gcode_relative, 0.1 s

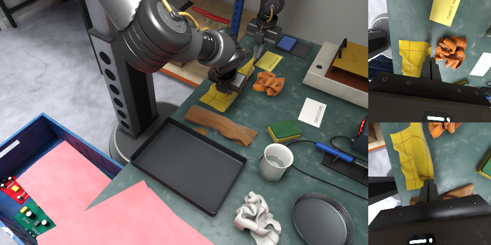R 409 -24 104, 0 42 -91, 100 0 0, 2. L 410 186 125, -1 0 -100, 100 -1 -1, 2. Base. Camera 637 -634 741, -35 51 -79, 83 56 0

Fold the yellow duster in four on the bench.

T1 G91 G1 X0.0 Y0.0 Z0.0 A0.0 B0.0 C0.0 S0.0
